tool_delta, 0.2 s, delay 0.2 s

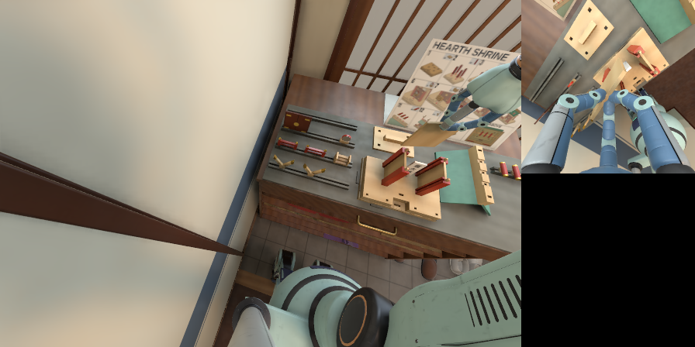R 468 375 308, 1 100 5, -5 5 -100, 2, tips 0 -12 146, 6 5 145, -5 5 144. Base. Camera 641, 0 91 42, 100 0 0

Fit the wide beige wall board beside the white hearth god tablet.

R528521502500501529499t500516491i484489488m514490489 B500500500
